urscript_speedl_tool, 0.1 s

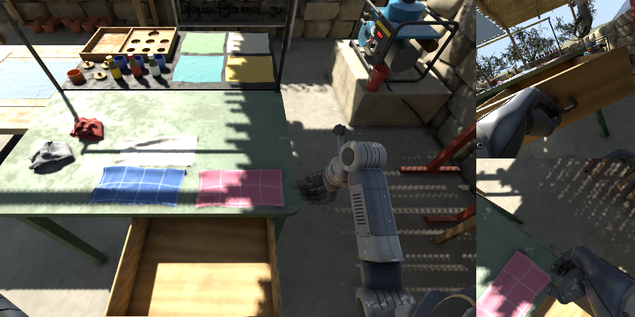R 185 608 363, -74 66 12, 67 73 13, 23, tips 15 28 124, 21 66 125, 4 66 125, -12 66 122, -27 68 109. L -104 806 -11, 31 84 44, 0 47 -88, 0, tips 16 -47 122, 21 -56 124, 4 -47 124, -12 -47 120, -27 -56 108. Base. Head 0 52. Camera 1495, 0 79 62, 100 0 0

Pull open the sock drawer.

speedl(in_tool([0.000, 0.000, 0.000, 0.00, 0.00, 0.00]), a=5) # right
rq_move(195) # right
set_thumb([0.000, 0.000, 0.000]) # right
set_index([0.000, 0.000, 0.000]) # right
set_middle([0.000, 0.000, 0.000]) # right
set_ring([0.000, 0.000, 0.000]) # right
set_little([0.000, 0.000, 0.000]) # right
speedl(in_tool([0.000, 0.000, 0.000, 0.00, 0.00, 0.00]), a=5) # left
rq_move(255) # left
set_thumb([0.001, 0.015, 0.002]) # left
set_index([0.002, -0.015, 0.004]) # left
set_middle([0.000, -0.012, 0.004]) # left
set_ring([-0.001, -0.011, 0.003]) # left
set_little([-0.001, -0.021, 0.001]) # left
set_base([0.000, 0.000, 0.00])
set_head([0.00, 0.00])
